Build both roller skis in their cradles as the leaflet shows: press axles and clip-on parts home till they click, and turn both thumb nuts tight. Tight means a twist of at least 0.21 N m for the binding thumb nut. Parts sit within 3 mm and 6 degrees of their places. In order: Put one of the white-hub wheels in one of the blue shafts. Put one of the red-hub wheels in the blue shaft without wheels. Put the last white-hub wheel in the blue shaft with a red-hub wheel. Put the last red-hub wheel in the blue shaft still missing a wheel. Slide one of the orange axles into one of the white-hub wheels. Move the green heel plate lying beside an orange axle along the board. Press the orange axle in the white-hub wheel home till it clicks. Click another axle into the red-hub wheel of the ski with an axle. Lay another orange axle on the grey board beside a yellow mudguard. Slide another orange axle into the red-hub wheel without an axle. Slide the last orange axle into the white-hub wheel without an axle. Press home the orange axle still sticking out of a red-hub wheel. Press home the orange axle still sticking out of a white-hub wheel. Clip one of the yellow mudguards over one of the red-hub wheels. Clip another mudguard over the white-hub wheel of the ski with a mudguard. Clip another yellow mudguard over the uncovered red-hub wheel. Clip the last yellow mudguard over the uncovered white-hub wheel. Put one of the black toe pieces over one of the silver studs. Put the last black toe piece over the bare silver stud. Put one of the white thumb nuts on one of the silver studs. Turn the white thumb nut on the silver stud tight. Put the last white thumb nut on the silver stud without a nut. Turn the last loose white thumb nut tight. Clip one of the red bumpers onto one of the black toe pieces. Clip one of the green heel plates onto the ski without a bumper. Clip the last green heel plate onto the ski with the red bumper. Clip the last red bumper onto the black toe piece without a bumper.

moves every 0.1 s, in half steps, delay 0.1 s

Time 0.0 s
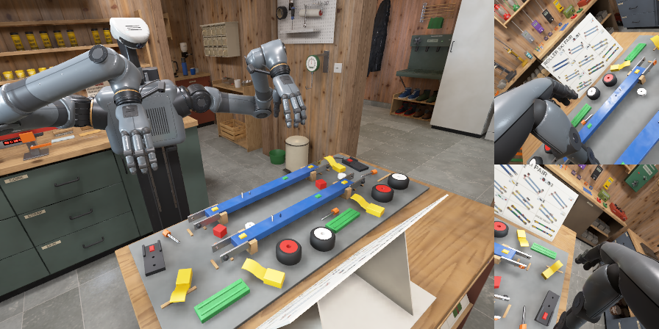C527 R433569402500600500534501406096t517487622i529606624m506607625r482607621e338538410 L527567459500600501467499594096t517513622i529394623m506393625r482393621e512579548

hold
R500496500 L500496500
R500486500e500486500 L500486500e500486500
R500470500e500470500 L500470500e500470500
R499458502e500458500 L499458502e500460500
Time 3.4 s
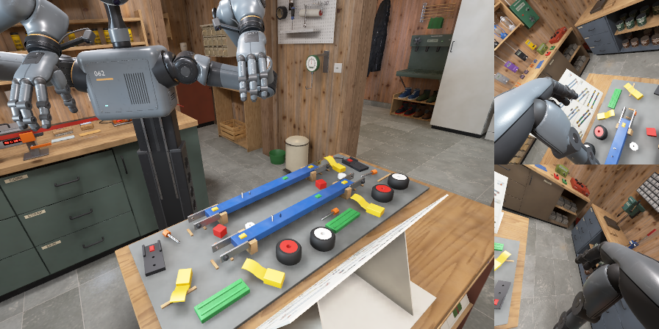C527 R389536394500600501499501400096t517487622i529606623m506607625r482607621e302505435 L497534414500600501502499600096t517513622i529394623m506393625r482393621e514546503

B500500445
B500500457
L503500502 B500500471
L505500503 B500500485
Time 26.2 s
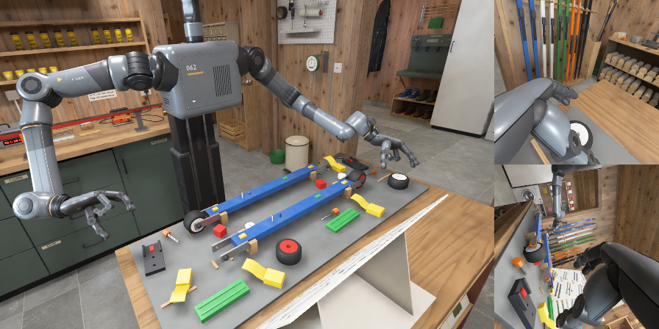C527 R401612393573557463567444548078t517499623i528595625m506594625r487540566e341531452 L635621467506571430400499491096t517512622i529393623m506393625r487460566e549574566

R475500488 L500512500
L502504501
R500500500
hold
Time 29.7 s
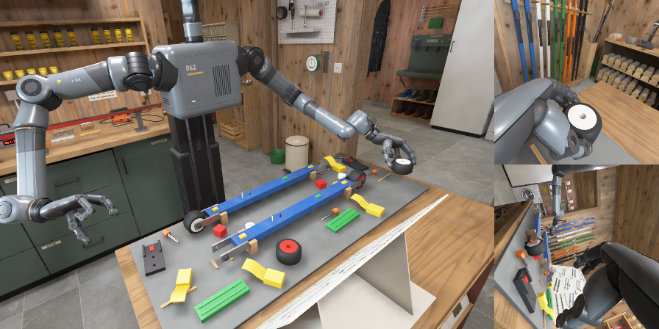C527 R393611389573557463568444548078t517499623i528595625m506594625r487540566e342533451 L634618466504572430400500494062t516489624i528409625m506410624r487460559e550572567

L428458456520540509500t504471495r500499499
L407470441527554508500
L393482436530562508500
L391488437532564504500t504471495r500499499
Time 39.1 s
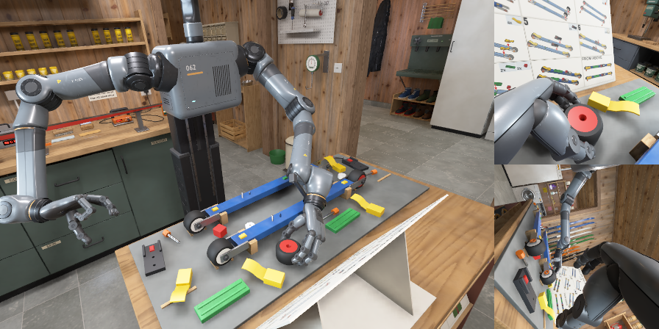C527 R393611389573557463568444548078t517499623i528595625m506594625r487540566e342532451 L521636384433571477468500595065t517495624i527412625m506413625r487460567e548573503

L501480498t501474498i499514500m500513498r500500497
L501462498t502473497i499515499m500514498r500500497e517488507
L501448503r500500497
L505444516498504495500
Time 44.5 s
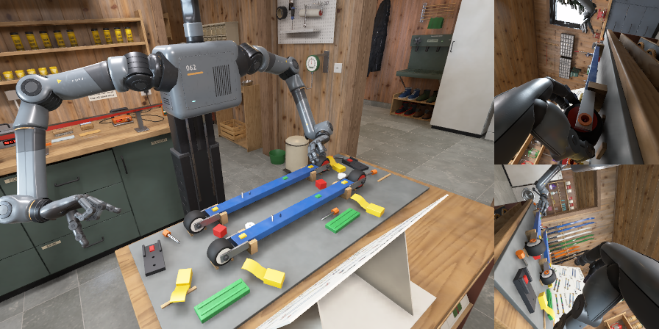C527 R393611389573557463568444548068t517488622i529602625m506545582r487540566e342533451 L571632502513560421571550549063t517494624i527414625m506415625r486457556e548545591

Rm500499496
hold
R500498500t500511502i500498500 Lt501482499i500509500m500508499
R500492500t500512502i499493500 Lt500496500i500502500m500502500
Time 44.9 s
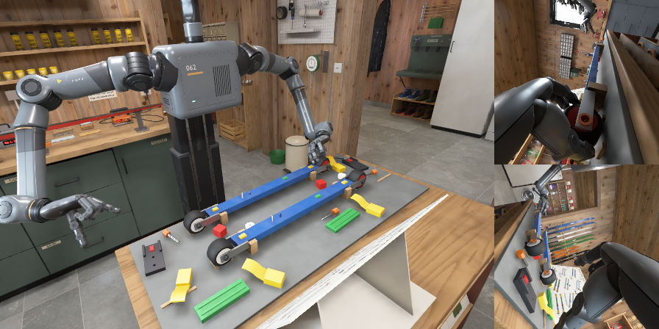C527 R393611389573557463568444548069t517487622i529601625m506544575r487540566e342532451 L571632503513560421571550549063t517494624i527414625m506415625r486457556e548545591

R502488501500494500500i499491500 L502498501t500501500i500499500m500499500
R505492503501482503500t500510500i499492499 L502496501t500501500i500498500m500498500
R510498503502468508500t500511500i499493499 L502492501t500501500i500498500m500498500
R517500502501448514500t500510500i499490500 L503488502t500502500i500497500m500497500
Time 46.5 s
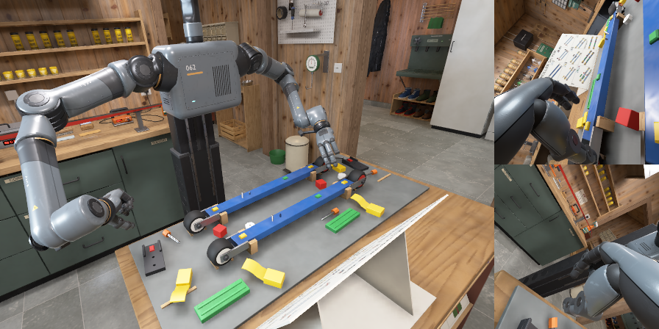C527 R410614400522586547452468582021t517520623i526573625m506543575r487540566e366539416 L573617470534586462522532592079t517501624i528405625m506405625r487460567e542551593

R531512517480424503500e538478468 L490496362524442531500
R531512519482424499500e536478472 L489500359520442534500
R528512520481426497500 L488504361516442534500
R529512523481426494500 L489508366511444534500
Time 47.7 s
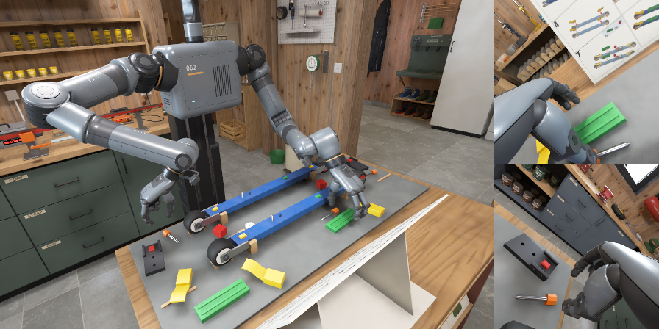C527 R426623412491599508414496450023t517519624i526574625m506543575r487540567e378533407 L568630417501600501440500580079t517501624i528405625m506405625r487460567e533591523

R503536502499488497500
R502534501 L500502500
R500524500
R499514502
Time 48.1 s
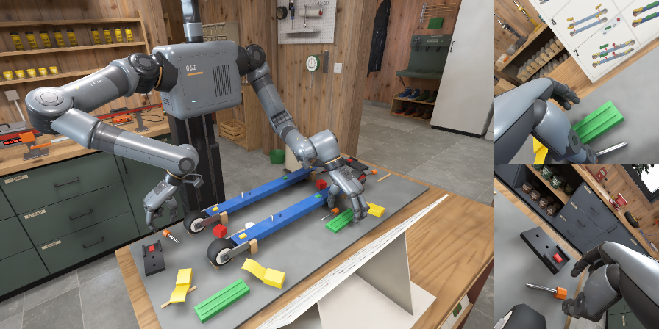C527 R427630412492599507418498442023t517519624i526574625m506543575r487540567e379536407 L568631417501600501440500580079t517501624i528405625m506405625r487460567e533591524

hold
hold
hold
L497504494499500502500t500497500i500503500m500504500
L492510486t500491500i499509500m500509500
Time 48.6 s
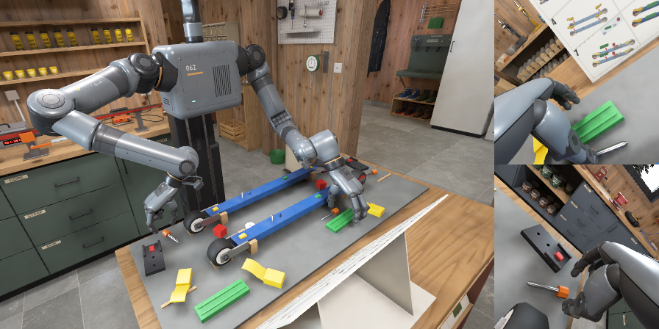C527 R426631412492599507418498443023t517519624i526574625m506543575r487540567e379538407 L568631417501600501440500580079t517501624i528405625m506405625r487460567e533591524

L489512483t500489500i499511500m500512500e502496488
L490512485t500498500i500501500m500501500
L493518492t501490500i500504500m500505499r500500498
L497524496t500498500i500503500m500503500r500499500
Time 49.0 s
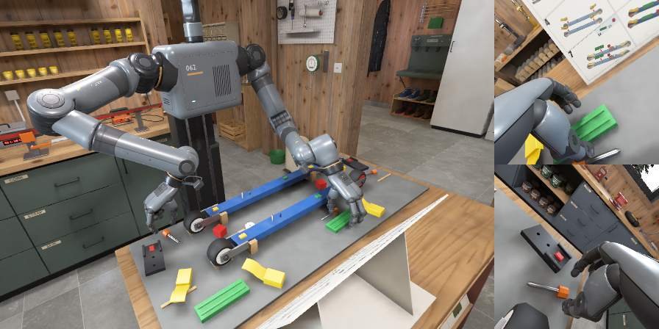C527 R426631412492599507418498443023t517519624i526574625m506543575r487540567e379537407 L566634413500600500440500580063t517493624i527413625m506414625r487460567e533591522

L500520500t500497500i500504500r500500501
L500512500t500499500i500501500m500501500r500500501
L500506500t500488499i500505500m500506499r500500499
Lt500499500i500501500m500501500r500500499
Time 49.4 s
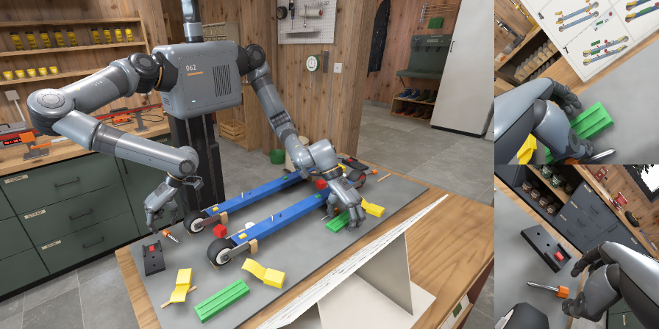C527 R427631412492599507418498443023t517519624i526574625m506543575r487540567e379537407 L565638413500600500440500580055t517489624i527417625m506418625r487460567e532591521

Lt500494500i500504500m500503500
Lt500506500i500499500m500497501r500500501
R500502500t500504500i500498500 Lt500504500m500498500
R502512501500496500500t500506500i500496500
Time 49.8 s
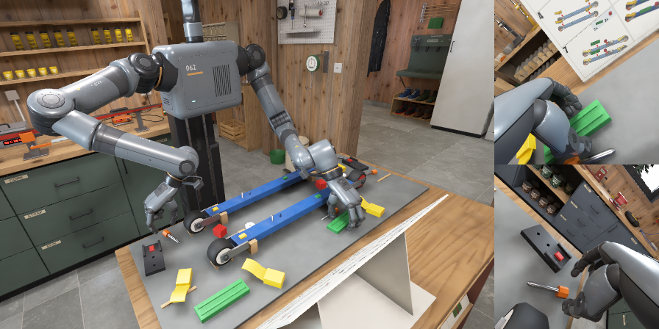C527 R427631412492599507418498443023t517519624i526574625m506543575r487540567e379537407 L565638413500600500440500580049t517485624i527419625m506419625r487460566e532591521

R503524504499494502500t500506500i500496500
R503530504t500505500i500496500
R502530501t500504500i500496500
R500522500t500504500i500496500
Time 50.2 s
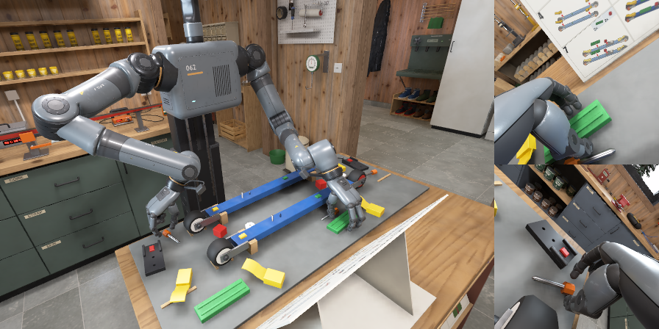C527 R427636413491599506420497441015t517525624i526569625m506543575r487540567e381541407 L565638413500600500440500580053t517488624i527418625m506418624r487460567e532591521

R498512499t500504500i500496500
Rt500504500i500496500 L499500502
Rt500505500i500496500
Rt500505500i500496500
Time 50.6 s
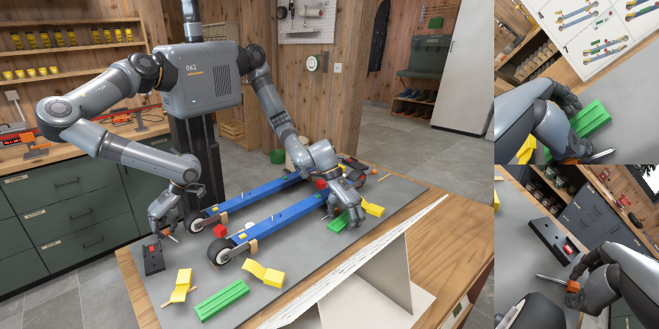C527 R427638413492599506420497440009t517528624i525565625m506543575r487540567e382542407 L565638413500600500440500580053t517488624i527418625m506418624r487460567e532591521

Rt500506500i500495500
Rt500506499i499495500
R497504501t501503499i500499500
Rt501509498i499494498m500500499r500500499
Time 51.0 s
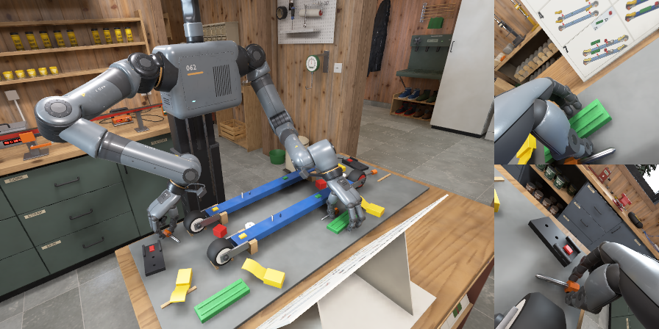C527 R427638413492599506420497440005t516531624i525562625m506543575r487540567e382542407 L565638413500600500440500580053t517488624i527418625m506418624r487460567e532591521

R497502501t502514496i499488495m500500497r500500497
R497494501t502518495i499485494
R498482499i499485494m500500497r500500497
R500460500i499485494m500500497r500500497
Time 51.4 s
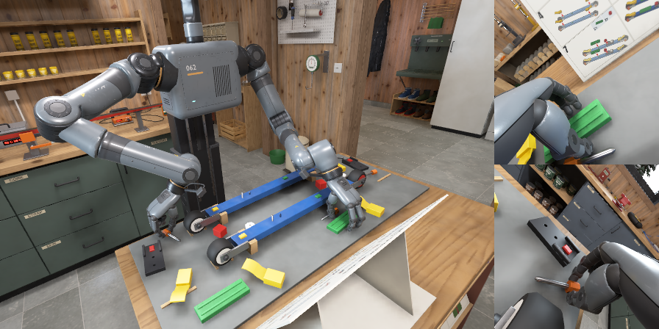C527 R427638413491599507420497440003t515533624i525560625m506543572r487540564e382542407 L565638413500600500440500580053t517488624i527418625m506418624r487460567e532591521

R501440503m500500497r500500497
R503430506501502498500t505517494m500500497r500500497
R506432515503506495500
R513446543509516489500m500500497r500500497
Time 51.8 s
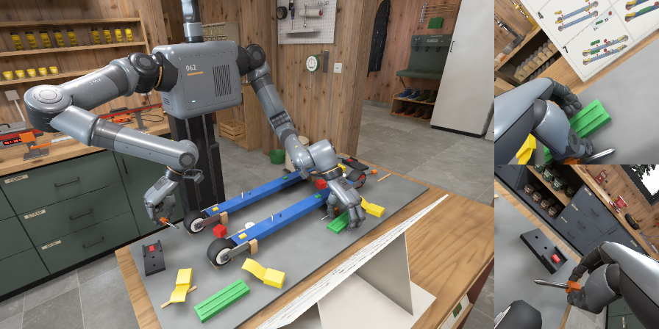C527 R427625413493599507419498441002t514533624i525560625m506544568r487540561e379535407 L565638413500600500440500580053t517488624i527418625m506418624r487460567e532591521

R519462572511528481500
R526486594513534473500
R527508600512536470500t506516495m500500497r500501499
R519528577510528478500
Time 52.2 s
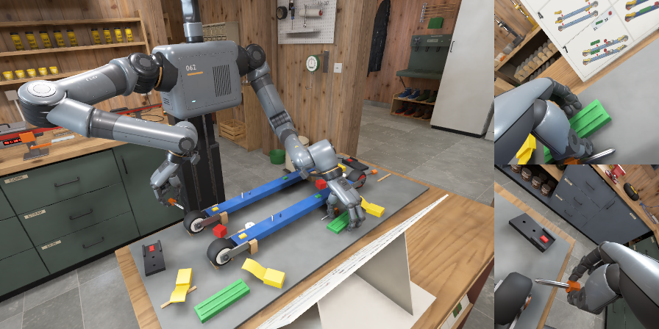C527 R432619430511598514410515459002t514533623i525561625m506543566r487540558e376532408 L565638413500600500440500580053t517488624i527418625m506418624r487460567e532591521

R512542545505516487500
R505552519503508495500m500501499r500501499
R502552505
R500540500
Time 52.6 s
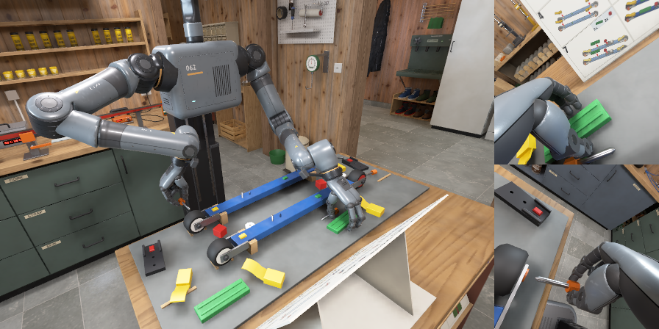C527 R435628438520597515407524471003t516533623i525561625m506544563r487541557e376540409 L565638413500600500440500580053t517488624i527418625m506418624r487460567e532591521

R500524500
R500512500
hold
hold
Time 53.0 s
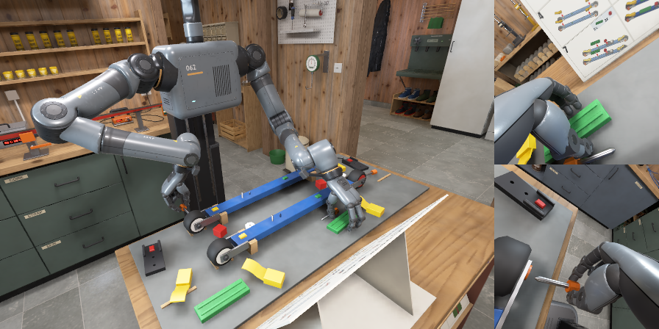C527 R435633438520597515407524471003t516533623i525561625m506544563r487542557e377544409 L565638413500600500440500580053t517488624i527418625m506418624r487460567e532591521

hold
R503498495503508499500
R507496492506514501500
R508498490
R508498490
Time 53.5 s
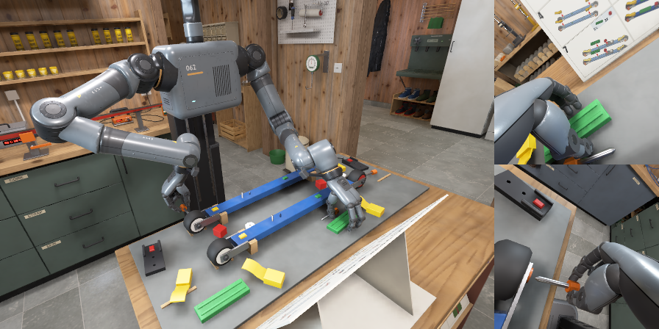C527 R436632438521596516406524476003t516533623i525561625m506544563r487542557e377543409 L565638413500600500440500580053t517488624i527418625m506418624r487460567e532591521

R509500489
R509500489
hold
hold
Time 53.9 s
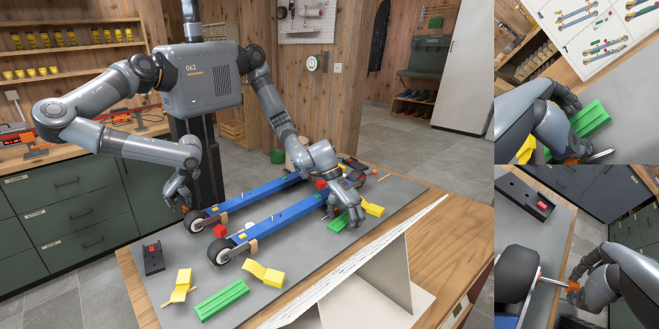C527 R438632435521596517406524477003t516533623i525561625m506544563r487542557e378543409 L565638413500600500440500580053t517488624i527418625m506418624r487460567e532591521

R500500500
hold
R501500498
R505500491
R512500482498500499500
R518500476
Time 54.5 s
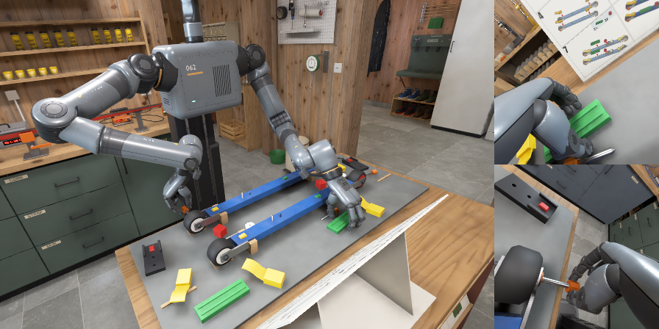C527 R438632434521596517406524477003t516533623i525561625m506544563r487542557e378543409 L565638413500600500440500580053t517488624i527418625m506418624r487460567e532591521

R519500474
R520500472
R519500474
R513500480
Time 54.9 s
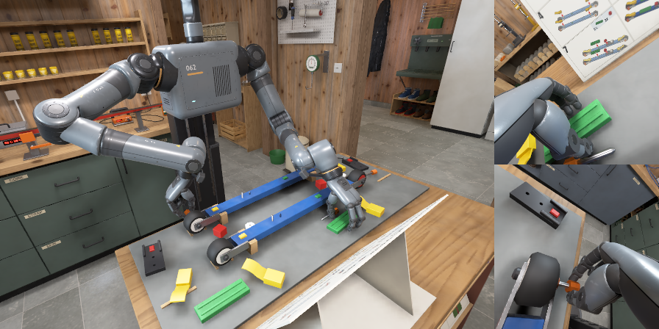C527 R442632429521596516406525477003t516533623i525561625m506544563r487542557e381544408 L565638413500600500440500580053t517488624i527418625m506418624r487460567e532591521

R509500487
R504500493
hold
hold
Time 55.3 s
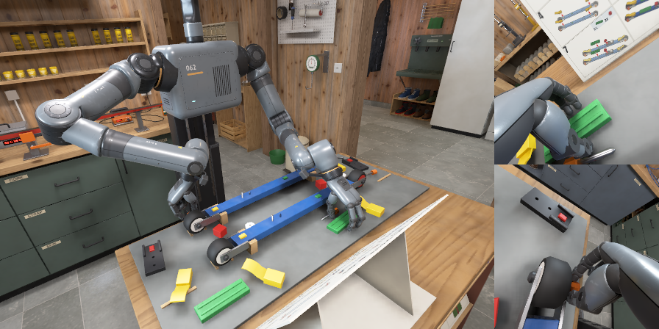C527 R444632425521596516406525477003t516533623i525561625m506544563r487542557e382544407 L565638413500600500440500580053t517488624i527418625m506418624r487460567e532591521

R501500498t503508498i499492497 L503502499500496500500t500494500i500505500m500505500
Rt500501500i500499500 L503502499500494500500t500488500i499511500m500511500
Rt500499500i500501500 Lt500488500i499512500m500512500
R500500500t500498500i500501500 L500500500500498500500t500489500i499511500m500511500
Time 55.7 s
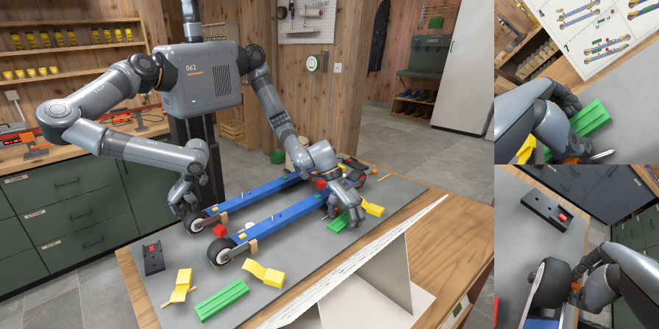C527 R444632425521596516406525477004t515533624i525561625m506544563r487542557e382544407 L566638413500600500438500579044t517484624i526423625m506422625r487460567e531591521

R499500502t501498500i500502500 Lt501492498i500504499m500502499r500500499
R498500503t501498500i500503500 L502500501t502477494i499510497m500508497r500500497
R494500506t501491500i501508500m500499504r500499504 L502494501t504463486i499516494m500514493
R491500511t501492500i501507500m500499507r500499505 L500484500t504464487i499518495m500516494r500500497
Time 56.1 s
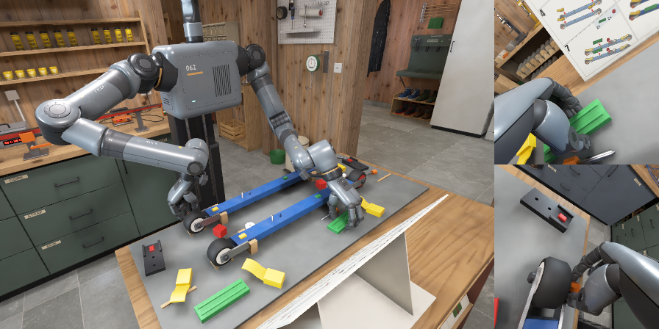C527 R444632426521596516406525477008t515530624i525564625m506544563r487542557e382544407 L566638413500600500438500578035t517479624i526427625m506427625r487460566e531591521

R490498522i500504500m500499509r500499505 L498470499t505463486i498522494m500519493r500500497
R492496530498498499500t501498500i500501500m500500506r500499506e503498499 L493464496m500520493r500500497
R507492533498492499500m500501505 L474464485500502500500r500500497
R523488529497490498500r500500504 L449472472500504500500r500500497
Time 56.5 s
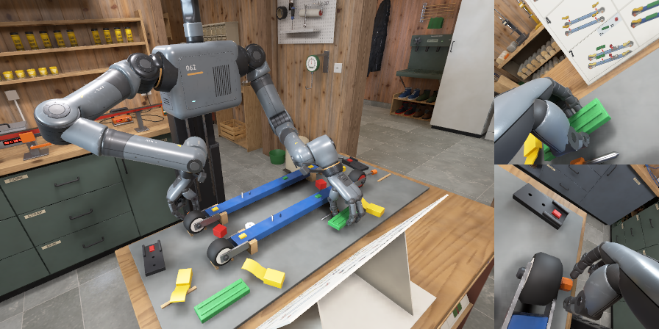C527 R443632430521596516406525476018t516522624i526570625m506543572r487540562e381544407 L565633413500600500437500578033t516477623i526427625m506427624r487460562e532591520

R520490513498494499500 L425480458500506500500e489498471
R514496496m500500501 L407486449500506500500m500519493r500499497e499492465
R509500487 L404494447500508500500e506486460
R510502485 L413500452e506484460
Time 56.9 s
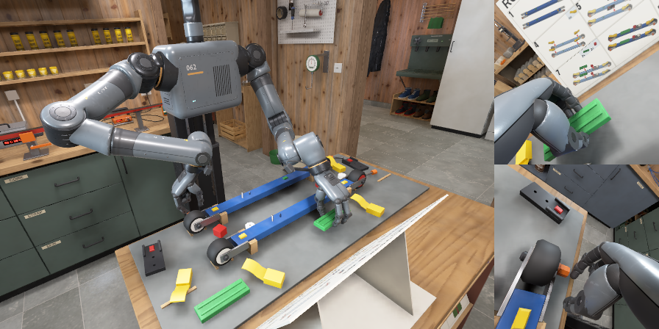C527 R446630433521596515407525472018t517522624i526570625m506544574r487540566e385545406 L551628405500600500440500580033t516478624i526428625m506428624r487459559e530590515

R513504480 L439508466500504500500e509484471
R517504477 L467514482r500499499e511488483
R517504477 L488516493e510494494
R512504482 L498516495
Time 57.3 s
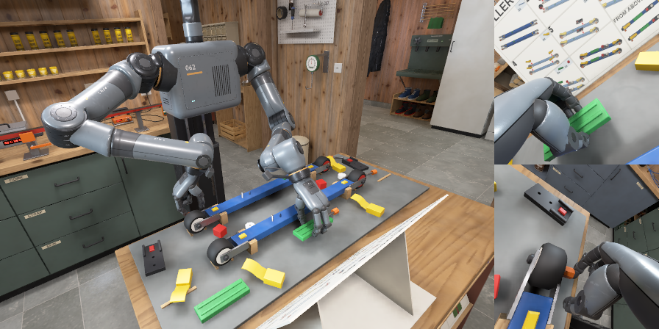C527 R448631431521596516407525473018t517522624i526571625m506544575r487540566e386546406 L536629398501600500443501582033t516478624i526428625m506428624r487458557e531587508

R506502490 L505514496
R497500501i500498500
R491500511
R489498517i500498500 L498500499
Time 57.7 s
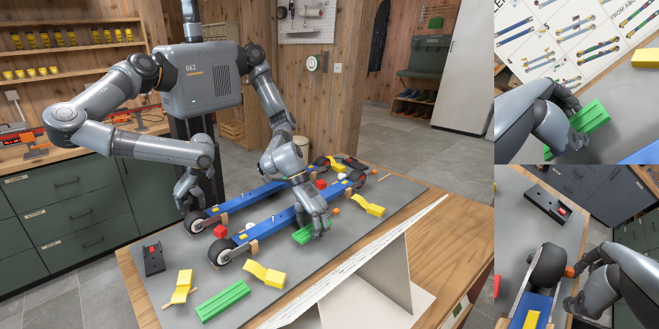C527 R448630430521597516407525473019t517522624i526571625m506544575r487540566e386546406 L536632398501600500443500582033t516478624i526428625m506428624r486458556e532587509

R490498515
L498498499500502500500
Ri500501500 L500498500
R501500498
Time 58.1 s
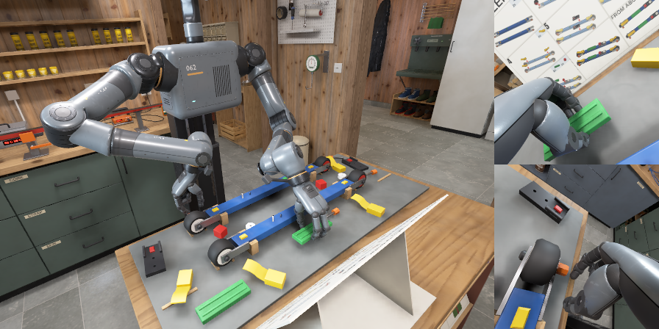C527 R446630433521596515407525472018t517522624i526569625m506544575r487540566e385546406 L536632398501600500443500582033t516478624i526428625m506428624r486458556e532587508

hold
L501504498
L501510498501500498500
L501514498502500497500
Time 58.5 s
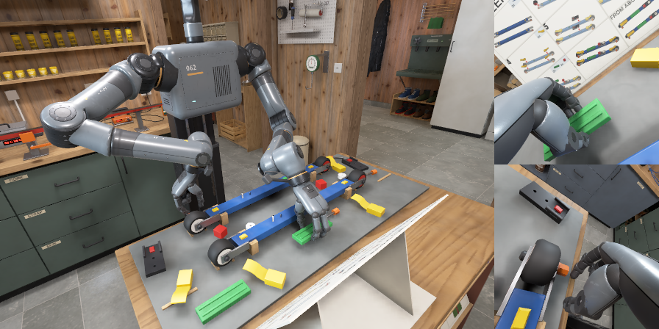C527 R446630433521596516407525472018t517522624i526570625m506544575r487540566e385546406 L536632397501600500444500583033t516478623i526428625m506428624r486458556e532587508

L501514498
L503518499
L502520501
L499518502
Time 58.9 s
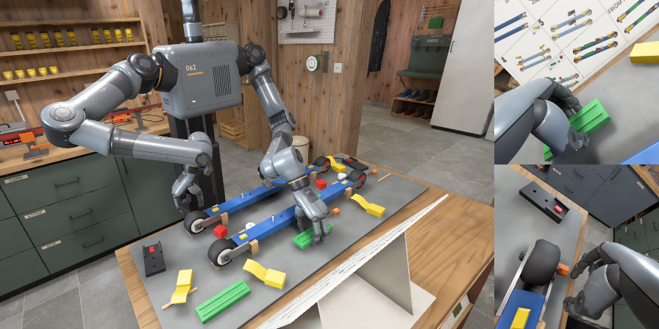C527 R446630432521596516407525472018t517522624i526570625m506544575r487540566e385546406 L537635397502600501444500583033t516478623i526428625m506428624r486458556e531587507

L499512502
L500506500
hold
hold
